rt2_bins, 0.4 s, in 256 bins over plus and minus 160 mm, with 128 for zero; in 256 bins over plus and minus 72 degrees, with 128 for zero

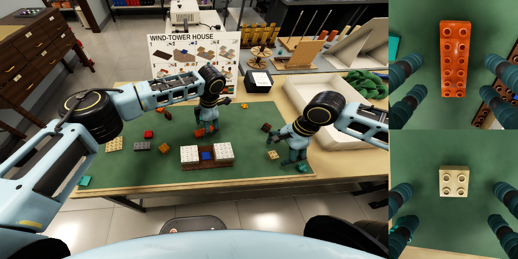R 353 -342 54, 0 0 -100, 98 21 0, 74, tips 19 -45 131, 19 45 131, -19 45 131, -19 -45 131. L 481 -79 57, 0 0 -100, -95 -31 0, 55, tips 18 36 131, 19 -36 131, -19 -36 131, -19 36 131. Base. Head -4 54. Camera 126 -7 532, 58 -4 -81, -7 -100 0

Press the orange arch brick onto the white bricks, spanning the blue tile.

0 128 128 128 128 128 128 86 128 128 128 128 128 128 128 128 128 128 128 128 127 127 120 127 128 127 151 128 124 128 128 132 128 128 132 128 128 123 128 128 128 128 128 128
